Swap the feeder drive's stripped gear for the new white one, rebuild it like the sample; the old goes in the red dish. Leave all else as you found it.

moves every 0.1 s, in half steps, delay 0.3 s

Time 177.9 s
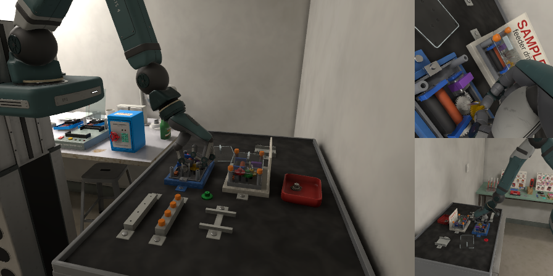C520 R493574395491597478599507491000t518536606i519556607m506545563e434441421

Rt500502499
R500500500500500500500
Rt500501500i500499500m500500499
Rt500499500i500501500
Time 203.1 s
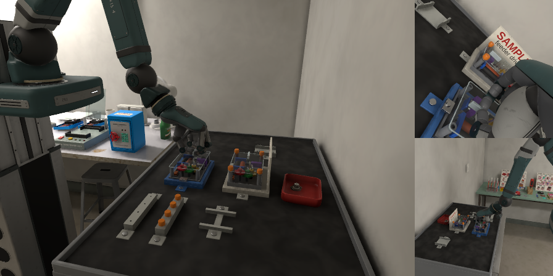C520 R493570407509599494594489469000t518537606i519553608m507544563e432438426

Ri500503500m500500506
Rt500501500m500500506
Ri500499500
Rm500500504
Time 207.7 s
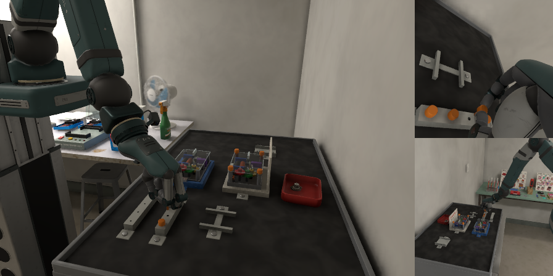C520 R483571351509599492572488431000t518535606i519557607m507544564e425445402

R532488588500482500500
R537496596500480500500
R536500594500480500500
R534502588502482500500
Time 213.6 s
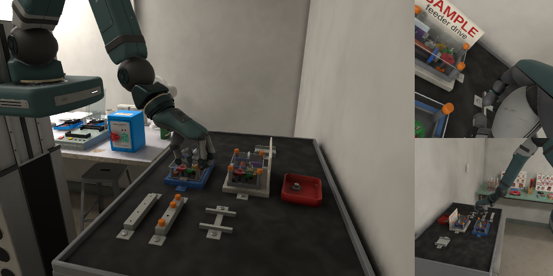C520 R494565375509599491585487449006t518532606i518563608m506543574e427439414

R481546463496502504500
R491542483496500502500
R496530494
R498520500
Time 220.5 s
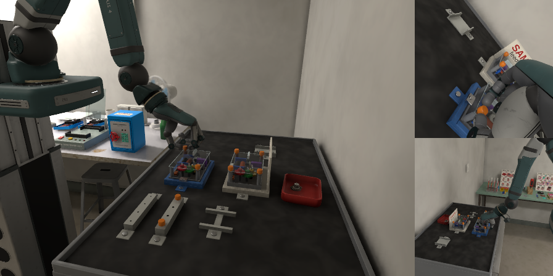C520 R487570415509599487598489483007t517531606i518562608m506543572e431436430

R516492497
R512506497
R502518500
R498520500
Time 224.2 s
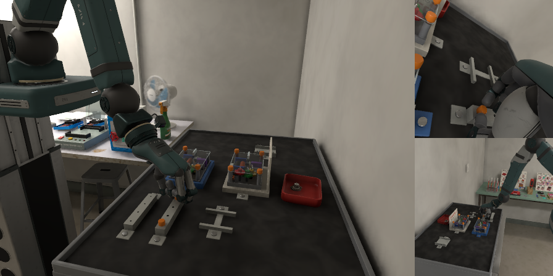C520 R487577364512599495574488433006t517532606i518562608m506543574e430447404

Rt501500500i500499499
Rt500500499i500498498
Rt501503498i501496497m500500497
R500500500t500504497i501495497
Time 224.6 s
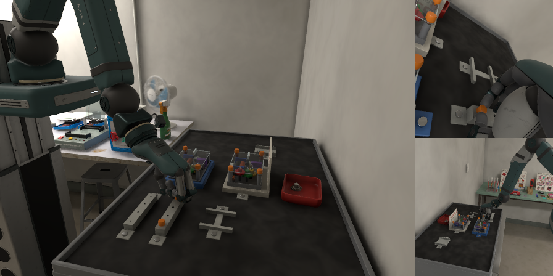C520 R487577364512599495574488433002t517534607i518558609m506543574e430447404

R500492500m500500497
R500484500t501505498i501495498m500500497
R500476500i501495499m500500497
R500472500m500500497
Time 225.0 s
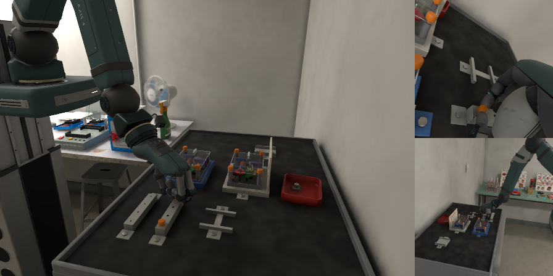C520 R487576364512599495574488433000t518535605i519557607m506543571e430447405

R500480500m500500497
hold
Rt500505498m500500497
hold
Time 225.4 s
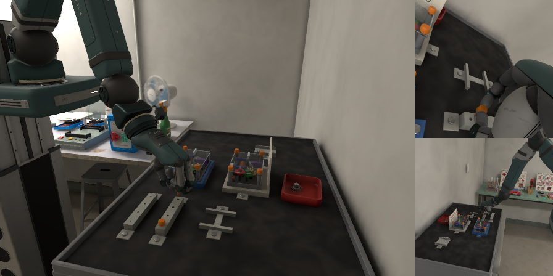C520 R487571364512599495574488433000t518535606i519556608m506543567e427443407

R500498500
R500482504m500501498
R505464514500498500500
R513462541500492500500
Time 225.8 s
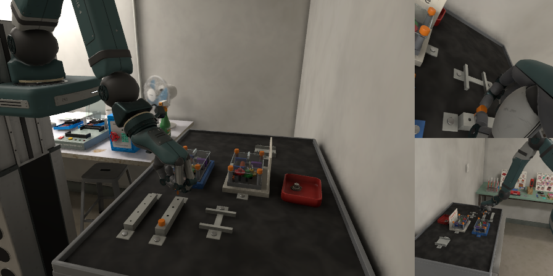C520 R487571364512599495574488433000t517535606i519556608m506543564e427443407

R523470571500484500500
R532484590500480500500
R535494600500478500500
R535500602500476500500
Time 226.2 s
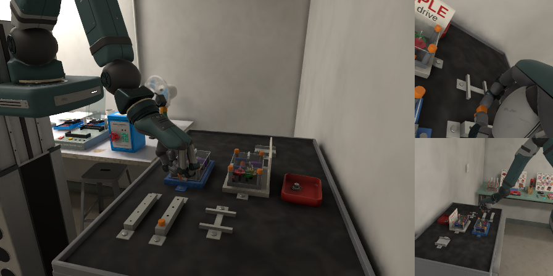C520 R488565371513599496576488437001t517535606i519556608m506544563e425439411

R535500604502476500500
R535500602502478500500
R534502594502478500500
R527506576502482500500
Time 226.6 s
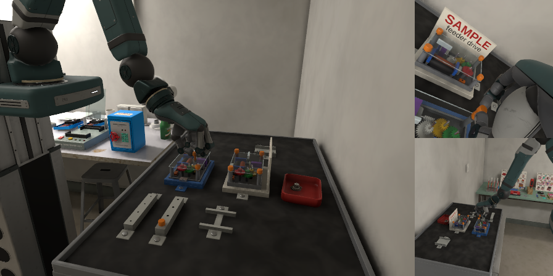C520 R495563391513599497586488451001t517535606i519556608m506544563e427436420

R520510553502488500500
R510514529
R505516512
R502514504
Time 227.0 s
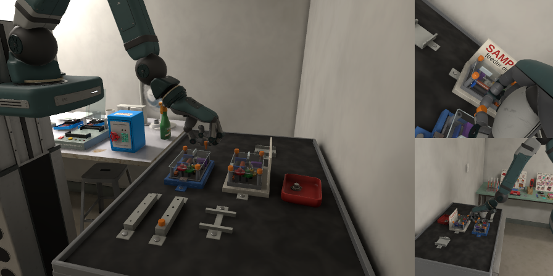C520 R502564410513599500592488464001t517535606i519556608m506544563e431436428

R500512502
R498508502
R500504500
hold
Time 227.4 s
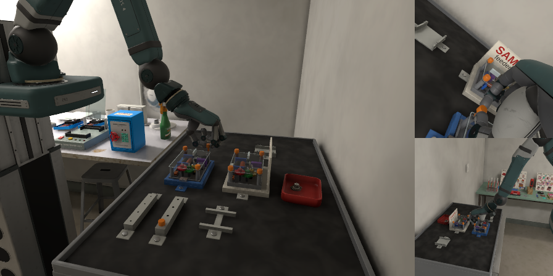C520 R502568411513599501593488465001t517535606i519556608m506544563e433438428

hold
R498506500
R498512500
hold
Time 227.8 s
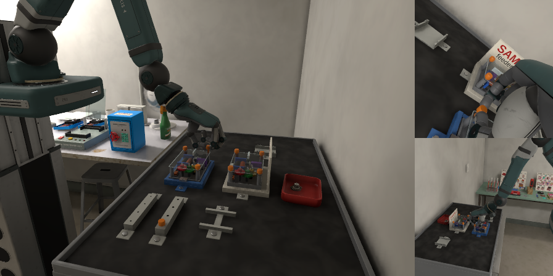C520 R502568411513599501593488464001t517535606i519556608m506544563e434439428

R500504500
hold
R500502500
Rt501504498i500496498
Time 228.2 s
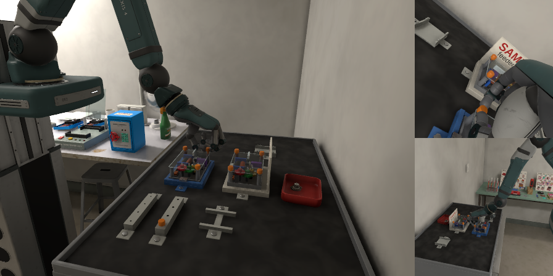C520 R502570411513599501593488464001t517535606i519557608m506544563e435440428

Rt500501499i500499499
Rt500499500i500501500
Rt499496501i500503500
Rt499496500i500503500
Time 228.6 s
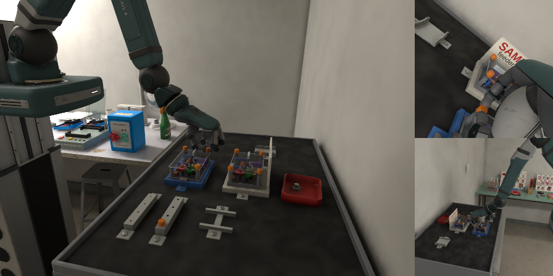C520 R502570411513599501593488464001t518535606i519557608m506544563e435440428

hold
hold
hold
hold
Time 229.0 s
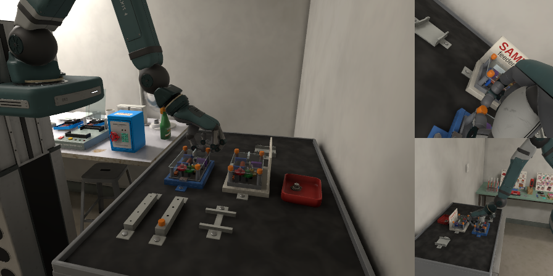C520 R502570411513599501593488464006t518531606i519560608m506544563e435440428

R500488500
R502478500
R510482497i500501500m500500501
R516492495t501501501i500502500m500499505
R512508495m500498507
R504516498i499501500m500499507
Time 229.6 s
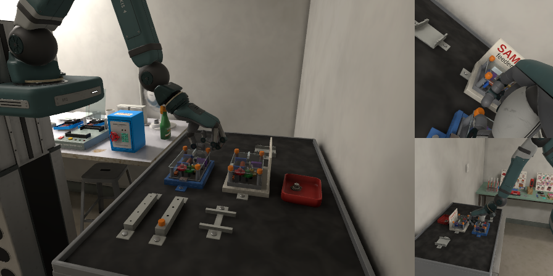C520 R502568411513599501593488464007t517531606i519561608m506544563e433438428

R500518500m500500506
R500522500
R502520500t500499503
hold
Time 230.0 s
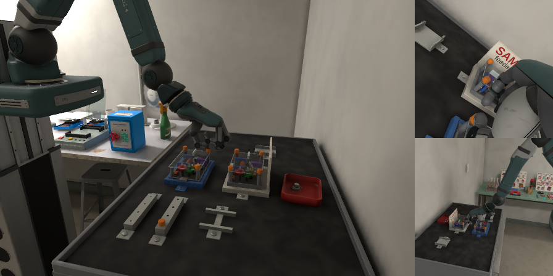C520 R504568410513599501593488464005t518532605i518562608m506543569e434439428

R504506498t500498504
R506496498t500497505
R506490498t500497505
R506484498t500497504
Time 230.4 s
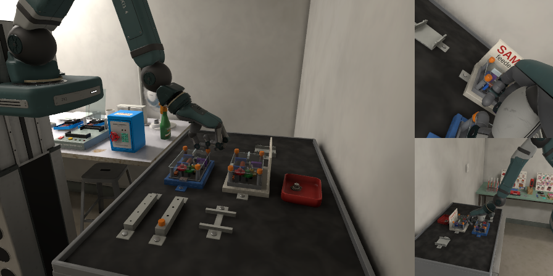C520 R504568411513599501593488464004t517534603i518562608m506543573e435440428

R502488498t500499502
Rt500501499m500501501
Rt500502498
Rt500501498
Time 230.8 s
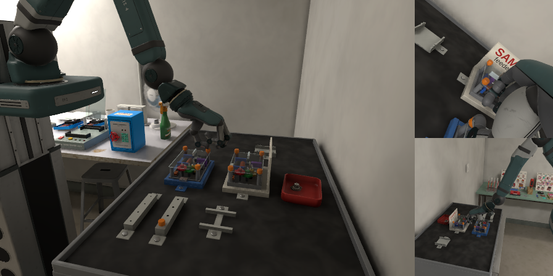C520 R505566410513599501593488464008t517531608i518563608m506543573e433438428

R500498498m500500501
R495496482500502500500
R488494465498508500500
R478494441498512500500
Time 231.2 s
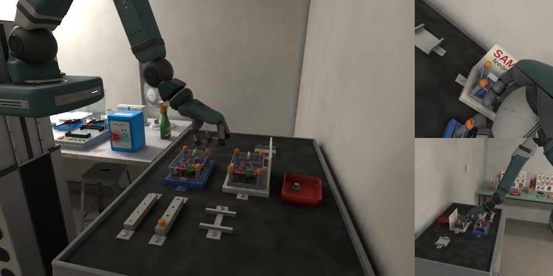C520 R505566410513599501593488464007t517531607i518563608m506544574e433438428

R473496422498516500500
R468500408498520500500
R465500400498520500500
R463500398498520502500
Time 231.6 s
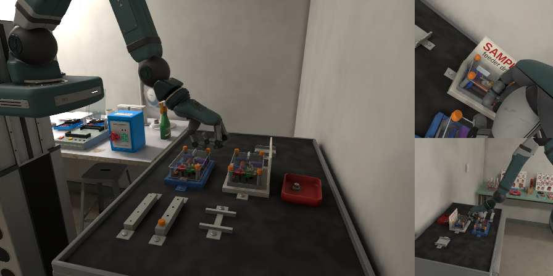C520 R502564401513599499590488458007t517531607i518563608m506543574e430437424

R463500398498520502500
R463500396498520500500
R461500396498520502500
R461500396498518502500
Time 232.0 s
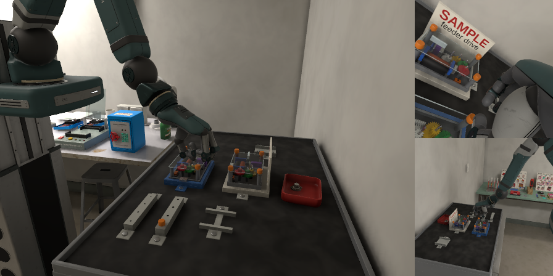C520 R495564380512599496583488445007t517531607i518563608m506543574e427438415

R463504400496518502500
R466518408498516500500
R468536420498514500500
R478546447
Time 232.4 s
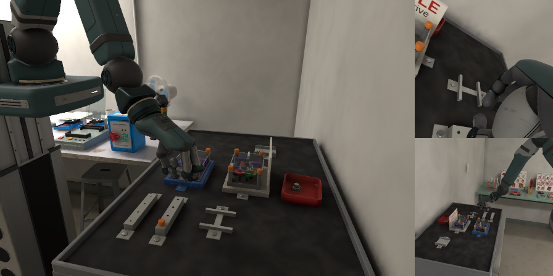C520 R488565361510599494575488435007t517531607i518563608m506543574e424440408

R490546477498502500500
R495536492
R498522498
R498510500500500500500
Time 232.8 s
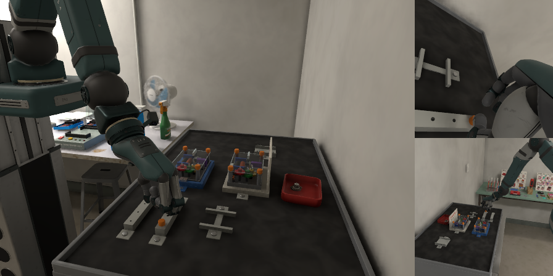C520 R482573345509599492569488428007t517531607i518563608m506543574e425448398

R498504500
hold
hold
Rt500505500i501495500
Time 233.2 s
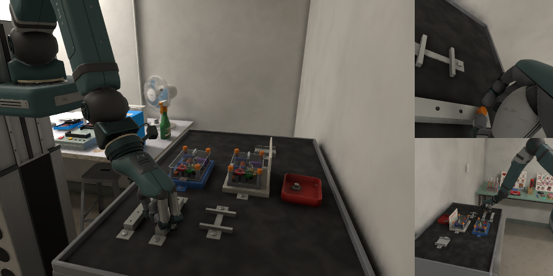C520 R482577344509599491568488428007t517532607i518563608m506543574e426450397

hold
Ri501495500
Rt500499500i500499500
Rt501499498i500498498m500500499
Rt501502498i501496497m500500497
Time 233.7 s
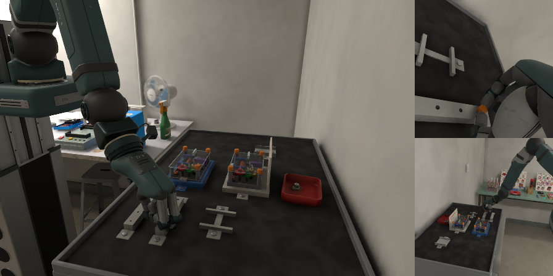C520 R482577344508599491568488428002t517535607i519559609m506543574e426450397

Rt501504497i501495497
Rm500500497
R500496500t500505498i500495498m500500497
R500488500m500500497
